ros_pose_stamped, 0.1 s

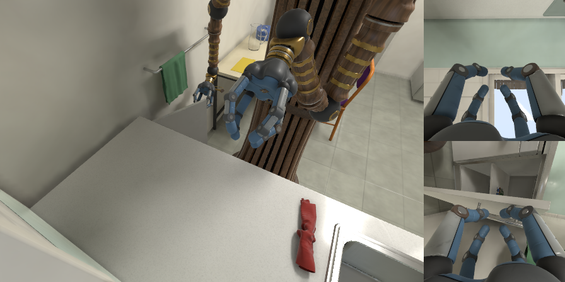R 82 -500 780, 85 29 -45, 53 -57 63, 41, tips 0 -30 179, 30 0 179, 0 31 179, -30 0 179. L 632 109 1359, 86 12 -50, -45 65 -61, 48, tips 0 34 179, 34 0 179, 0 -34 179, -33 0 179. Camera 936 250 1701, -53 -40 -75, -61 79 0
right_pose: {position: {x: 0.0824, y: -0.5000, z: 0.7803}, orientation: {x: 0.724, y: 0.448, z: 0.510, w: 0.119}}
right_gripper: {position: 0.0413}
right_thumb: {thumb_x: 0.0000, thumb_y: -0.0304, thumb_z: 0.1787}
right_index: {index_x: 0.0303, index_y: -0.0001, index_z: 0.1788}
right_middle: {middle_x: 0.0002, middle_y: 0.0305, middle_z: 0.1786}
right_ring: {ring_x: -0.0302, ring_y: -0.0003, ring_z: 0.1788}
left_pose: {position: {x: 0.6316, y: 0.1092, z: 1.3589}, orientation: {x: -0.386, y: 0.775, z: -0.158, w: 0.475}}
left_gripper: {position: 0.0478}
left_thumb: {thumb_x: 0.0000, thumb_y: 0.0338, thumb_z: 0.1792}
left_index: {index_x: 0.0337, index_y: -0.0002, index_z: 0.1788}
left_middle: {middle_x: 0.0003, middle_y: -0.0335, middle_z: 0.1786}
left_ring: {ring_x: -0.0335, ring_y: 0.0001, ring_z: 0.1792}

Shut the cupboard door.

right_pose: {position: {x: 0.1023, y: -0.5113, z: 0.7630}, orientation: {x: 0.714, y: 0.463, z: 0.514, w: 0.108}}
right_gripper: {position: 0.0418}
right_thumb: {thumb_x: 0.0000, thumb_y: -0.0306, thumb_z: 0.1788}
right_index: {index_x: 0.0306, index_y: -0.0001, index_z: 0.1789}
right_middle: {middle_x: 0.0003, middle_y: 0.0309, middle_z: 0.1788}
right_ring: {ring_x: -0.0306, ring_y: -0.0003, ring_z: 0.1790}
left_pose: {position: {x: 0.6318, y: 0.1094, z: 1.3588}, orientation: {x: -0.385, y: 0.775, z: -0.158, w: 0.475}}
left_gripper: {position: 0.0476}
left_thumb: {thumb_x: 0.0000, thumb_y: 0.0338, thumb_z: 0.1788}
left_index: {index_x: 0.0336, index_y: -0.0002, index_z: 0.1789}
left_middle: {middle_x: 0.0003, middle_y: -0.0343, middle_z: 0.1785}
left_ring: {ring_x: -0.0340, ring_y: 0.0003, ring_z: 0.1790}
